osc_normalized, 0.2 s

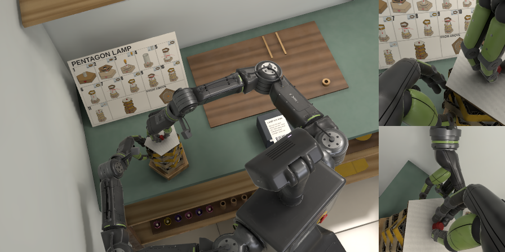R 514 63 224, 5 -3 -100, 56 83 0, 8, tips 14 35 125, 24 57 125, 6 59 127, -10 42 58, -22 41 52. L 551 121 155, -25 -52 -82, -90 43 0, 38, tips 15 -20 124, 24 -73 126, 6 -73 125, -10 -40 66, -22 -39 60. Base. Camera -182 429 1740, 38 -27 -88, -71 -70 -9

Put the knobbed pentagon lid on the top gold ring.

[-0.001, -0.003, -0.021, -0.005, -0.002, 0.000, 1.00, 0.000, 0.000, 0.000, 0.000, 0.000, 0.000, 0.000, 0.000, 0.000, 0.000, 0.000, 0.000, 0.000, 0.000, 0.000, 0.000, 0.000, 0.000, 0.000, 0.000, 0.000, 0.21, 0.000, 0.000, 0.000, 0.000, 0.000, 0.000, 0.000, 0.000, 0.000, 0.000, 0.000, 0.000, 0.000, 0.000, 0.000, 0.000, 0.000, 0.000]
